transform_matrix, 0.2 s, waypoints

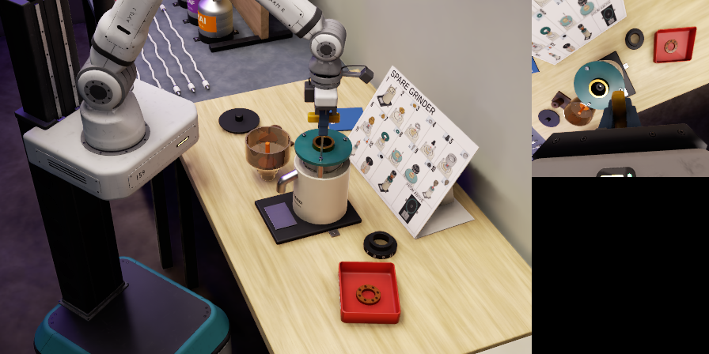R 511 211 307, 0 0 -100, 55 -83 0, 16. Base. Camera 1201 -1017 1343, -43 63 -64, 82 57 0
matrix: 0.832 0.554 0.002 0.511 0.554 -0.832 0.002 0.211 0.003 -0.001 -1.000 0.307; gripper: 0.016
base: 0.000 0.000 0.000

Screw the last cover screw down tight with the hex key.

matrix: 0.478 0.878 0.001 0.511 0.878 -0.478 0.003 0.211 0.003 0.000 -1.000 0.306; gripper: 0.000
